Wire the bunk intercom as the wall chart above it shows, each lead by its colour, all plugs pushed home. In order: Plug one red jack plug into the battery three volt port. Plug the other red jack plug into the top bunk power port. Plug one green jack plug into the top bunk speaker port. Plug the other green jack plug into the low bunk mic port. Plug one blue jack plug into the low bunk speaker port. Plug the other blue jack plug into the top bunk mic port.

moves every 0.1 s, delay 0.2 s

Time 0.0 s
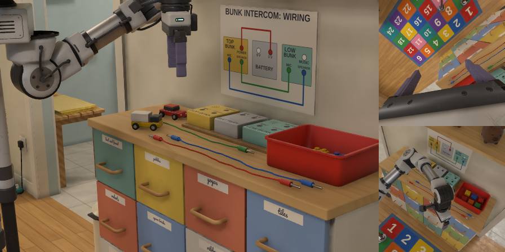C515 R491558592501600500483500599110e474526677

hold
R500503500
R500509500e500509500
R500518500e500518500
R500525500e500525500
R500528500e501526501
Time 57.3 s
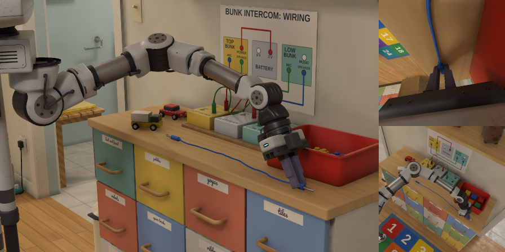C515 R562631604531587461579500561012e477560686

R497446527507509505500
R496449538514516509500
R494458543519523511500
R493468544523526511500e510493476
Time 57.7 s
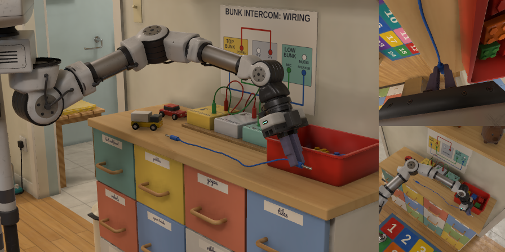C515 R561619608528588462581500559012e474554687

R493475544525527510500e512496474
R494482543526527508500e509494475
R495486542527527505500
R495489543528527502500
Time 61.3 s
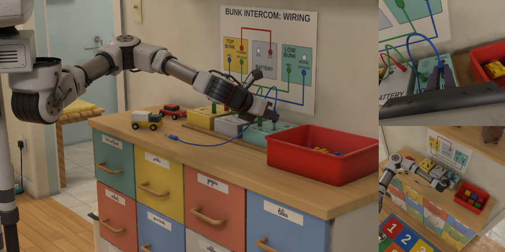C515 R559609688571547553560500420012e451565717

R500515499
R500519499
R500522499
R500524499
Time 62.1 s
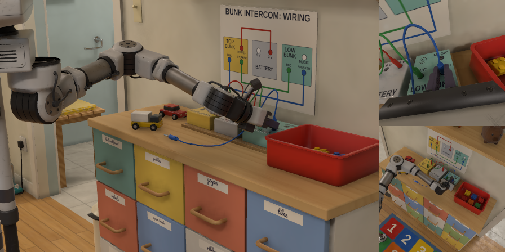C515 R559615688572543554561499421012e453569717

R499498498
R499497498
hold
hold
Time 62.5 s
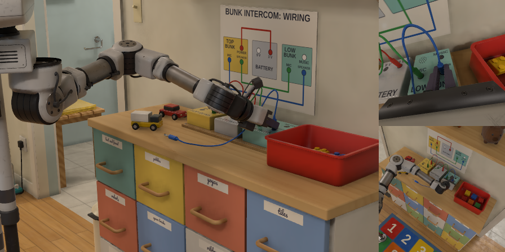C515 R559615688571547553561500420012e452568717

R500499500
hold
hold
hold
R500500500
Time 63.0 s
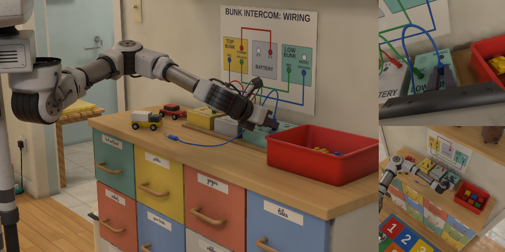C515 R559615688571547553560500420012e452568717

hold
hold
hold
R500500500500500500516
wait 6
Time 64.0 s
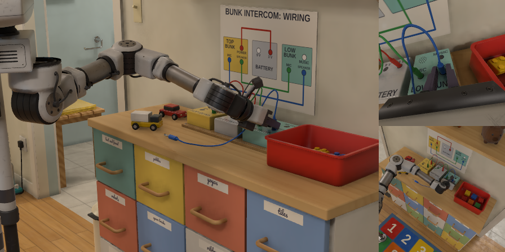C515 R559615688571547553560500420028e452568717

hold
R489492493
R476483487500501500500
R459475487498504503500
R447474493495508507500
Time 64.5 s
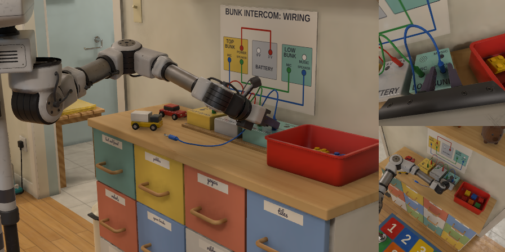C515 R558614687571547553560500420028e451568717

R442478501491516515500e430476526
R444483508489522521500
R451488512488526525500
R457491514489527526500
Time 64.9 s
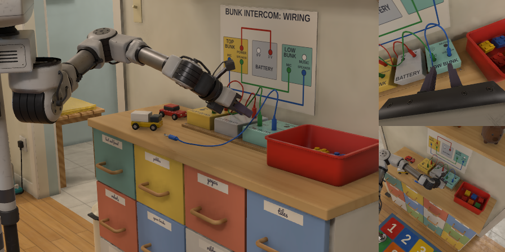C515 R538605684571557542551500414028e434560725

R462494515492527526500
R464495516494527527500
R466498516497527528500
R467499517499527528500
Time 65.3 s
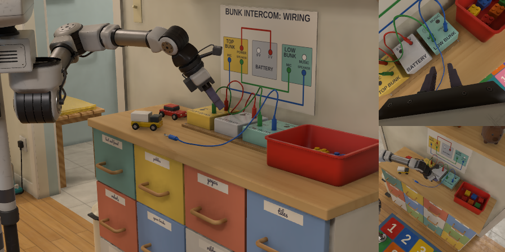C515 R518601691552585507512501401028e409556730

R468502518502527528500
R470504520505527527500
R471507520508527527500
R471509521510527526500
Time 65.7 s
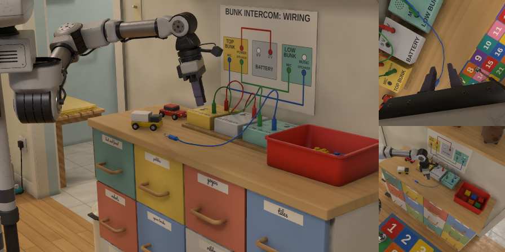C515 R507601697521598496480500402028e409556730

R472512521513527525500
R473517522515526524500
R473528522517526522500
R475537522517524518500
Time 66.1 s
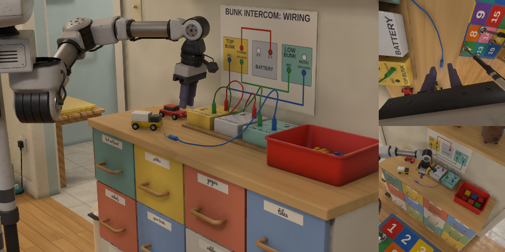C515 R494605707483598512442500419028e416552727

R482540516512516512500
R491534508506507506500
R497521503
R499508501
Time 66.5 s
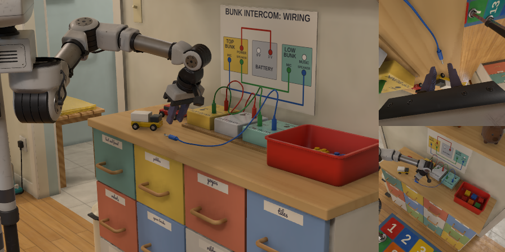C515 R486618714470588537422500437028e420552727

hold
hold
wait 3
R500508502501501500500
R499515503
